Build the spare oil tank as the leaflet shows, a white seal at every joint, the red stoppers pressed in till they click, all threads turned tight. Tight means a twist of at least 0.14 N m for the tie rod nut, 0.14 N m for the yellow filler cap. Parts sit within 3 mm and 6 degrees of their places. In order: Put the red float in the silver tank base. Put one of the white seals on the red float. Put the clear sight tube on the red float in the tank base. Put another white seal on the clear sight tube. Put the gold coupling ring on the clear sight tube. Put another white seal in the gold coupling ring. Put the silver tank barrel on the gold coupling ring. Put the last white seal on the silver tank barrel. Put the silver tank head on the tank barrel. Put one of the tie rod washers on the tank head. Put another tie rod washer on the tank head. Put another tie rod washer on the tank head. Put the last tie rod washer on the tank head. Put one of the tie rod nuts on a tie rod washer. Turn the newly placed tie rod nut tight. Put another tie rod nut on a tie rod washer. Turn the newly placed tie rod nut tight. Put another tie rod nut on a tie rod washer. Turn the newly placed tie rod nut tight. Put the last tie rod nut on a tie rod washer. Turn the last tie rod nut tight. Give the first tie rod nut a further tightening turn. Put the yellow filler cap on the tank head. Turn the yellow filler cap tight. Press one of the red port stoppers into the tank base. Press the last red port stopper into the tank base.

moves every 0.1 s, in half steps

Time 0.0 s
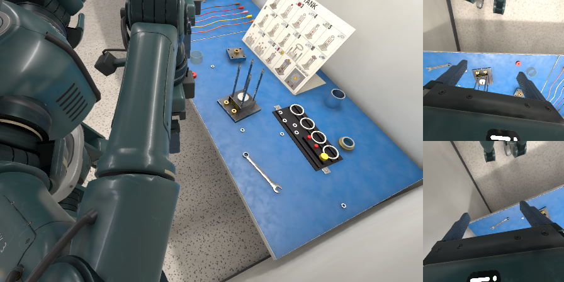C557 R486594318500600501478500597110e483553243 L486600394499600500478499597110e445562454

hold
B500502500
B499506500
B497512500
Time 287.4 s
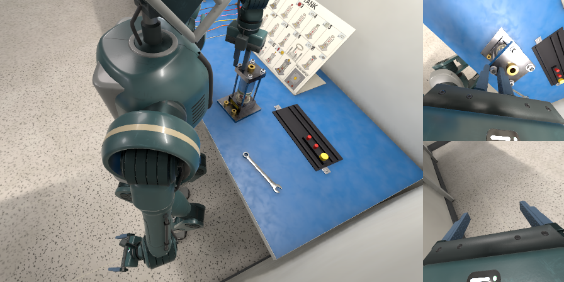C557 R417776281418557502502500600110e478671271 L533624404500600500591500458018e509561475

L500500500499460502500
L500500500500490500500
L500500500500540500500e503502500
L500500500500586500500
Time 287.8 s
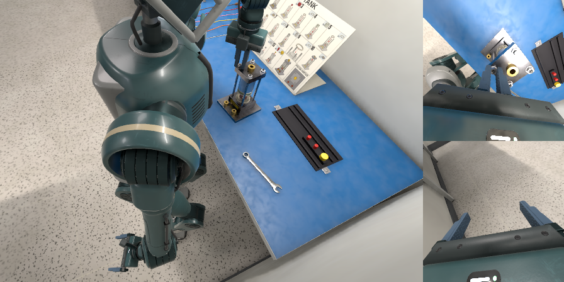C557 R418776281418557502502500600110e478671271 L533624404500600500587500451012e509561475

L500500500501610498496
L500500500501614498500e512518504
L500500500501614498500
L500500500500612500500
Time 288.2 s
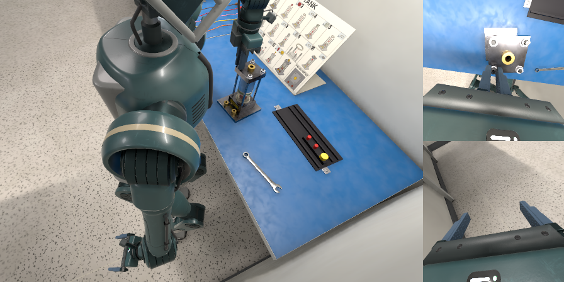C557 R417776281418557502502500600110e478671271 L533624404500600500535500406012e512565476

L500500500500614500500e509514505
L500500500500614500500
L501500498500614500500
L500500497498612499500e508514503
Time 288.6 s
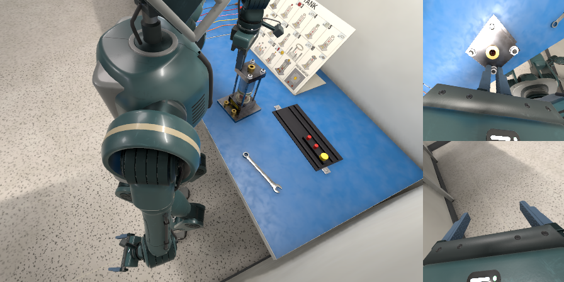C557 R417776281418557502502500600110e477671271 L533624404499600501455500411012e514568477

L500500497498612499500
L500500497500614500500
L500500497500614500500e509514502
L500500497498612499500
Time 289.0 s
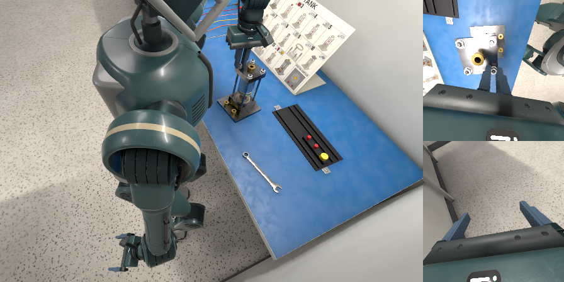C557 R417776281418557502502500600110e477671272 L533624404500600500402500480012e516571477

L500500497498612499500
L500500497498614499500e507514501
L500500497500614500500
L500500497500614500500e508510499
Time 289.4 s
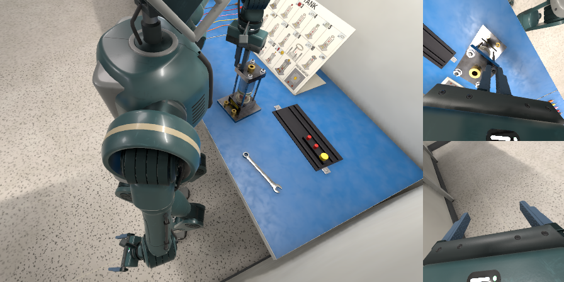C557 R417776281418557502502500600110e477671271 L533624404500600501418499558012e518574477

L497500498498612499500
L497500498498612499500
L497500498500614500500e506510502
L497500498500614500500
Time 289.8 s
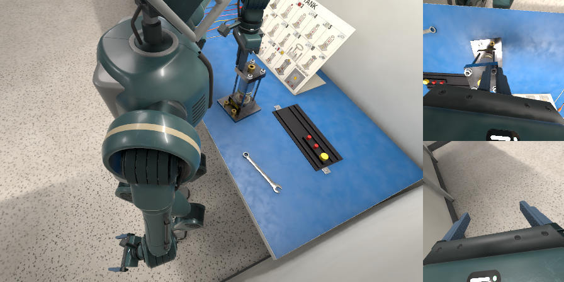C557 R418776281418557502502500600110e477671271 L533624404500600500475500597012e519577477

L497500498500614500500
L497500498500614500500e508512499
L497500498500614500500
L497500498500606500500
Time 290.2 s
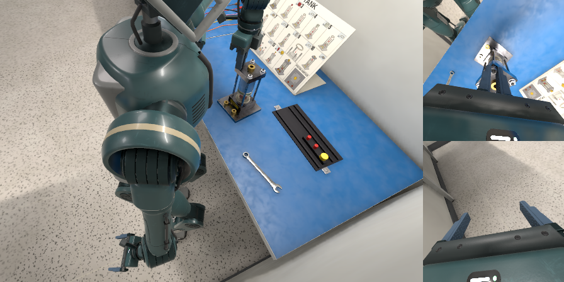C557 R418776281418557502502500600110e477671271 L533624404500600500562500579012e521580477

L497500498500568500500e503504500
hold
L498500499500504500500
hold
L498500499500500500500
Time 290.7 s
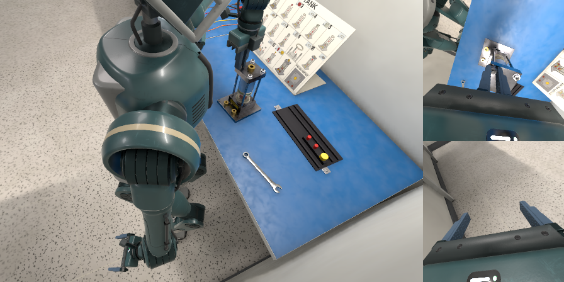C557 R417776281418557502502500600110e478671271 L533624404500600500576500564012e521580477

L498500499500500500510
L498500499500498500507
L498500499500488500500
L500500500500450500500
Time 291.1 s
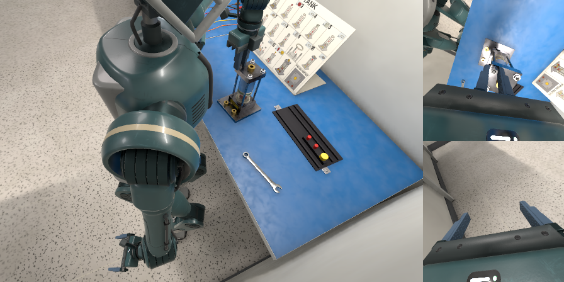C557 R417776281418557502502500600110e478671271 L533624404500600500575500567019e521580477

L500500500500410500500
L500500500499388502500e492488501
L500500500499386502500
L500498500500384500500e490482500
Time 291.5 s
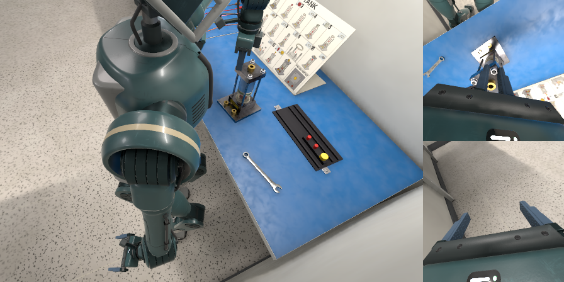C557 R418776281418557502502500600110e478671271 L533624404500600500512500599019e520578477

L500500500500384500500
L500500500500384500500
L500500500499384502500e492486501
L500500500499384502500
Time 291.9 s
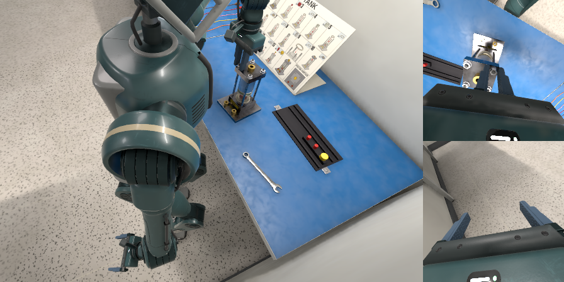C557 R418776281418557502502500600110e478671271 L533624404500600500435500576019e518575477

L500500500500384500500
L500500500500384500500e490484500
L500500500500384500500
L500498500500384500500
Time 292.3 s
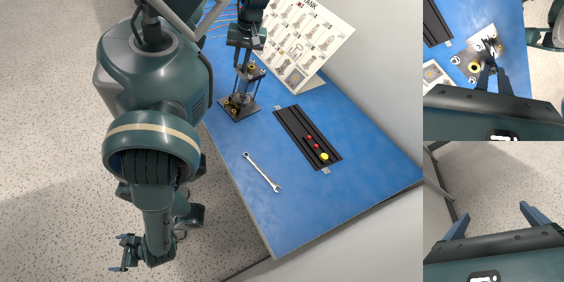C557 R417776281418557502502500600110e477671271 L533624404500600500400500503019e516572477

L500500500499384502500e490486500
L500500500499384502500
L500500500500384500500
L500500500500384500500e490484497
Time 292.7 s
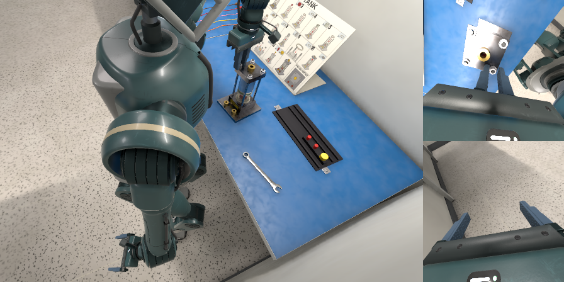C557 R417776281418557502502500600110e477671271 L532624404500600500430500428019e515569477

L502500501500384500500
L500498500500384500500
L500498500499384502500e490482497
L500500500499384502500
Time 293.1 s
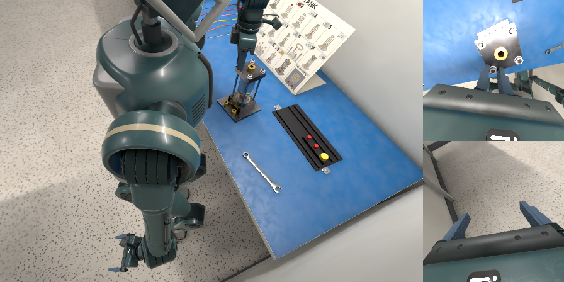C557 R418776281418557502502500600110e478671271 L533623404500600500506500400019e513566476

L500500500500384500500
L500500500500384500500e486480495
L500500500500388500500
L500500500499406502500
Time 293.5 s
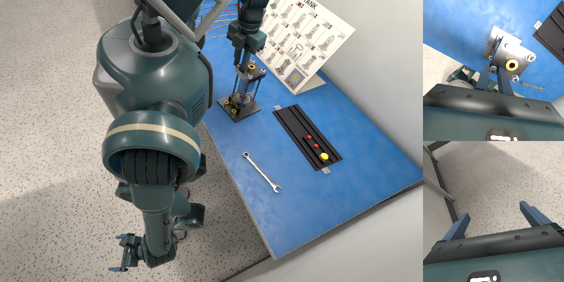C557 R417776281418557502502500600110e478671271 L533624404500600500577500436019e510562475

L500500500499430502490
L502500501500460500500
L500500500500488500500
L500500500500524500500
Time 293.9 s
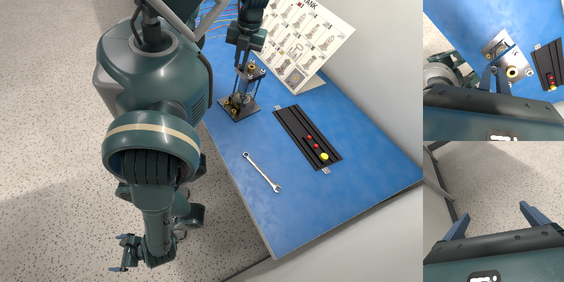C557 R417776281418557502502500600110e478671271 L533624404500600500594500465012e509561475

L500500500500554500500e504504501
L500500500500584500496
L500500500501604498500
L500500500501614498500e510516503
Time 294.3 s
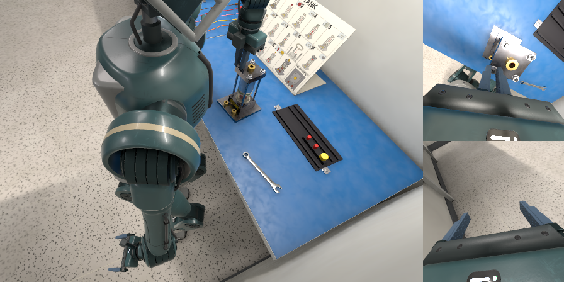C557 R417776281418557502502500600110e477671272 L533624404500600500570500428012e511563476

L500500500501616498500
L500500500500616500500
L500500500500616500500e510516503
L500500500500616500500
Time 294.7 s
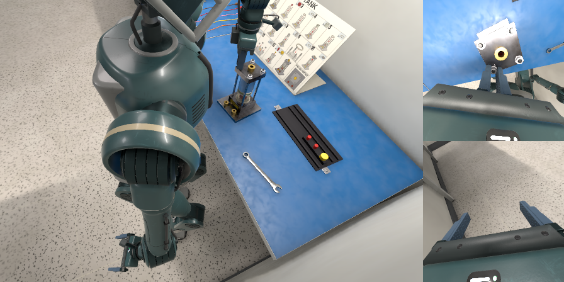C557 R418776281418557502502500600110e477671271 L533624404500600500484500401012e513567476

L498500499500616500500
L500500497498616499500e507514501
L500500497498616499500
L500500497498616499500
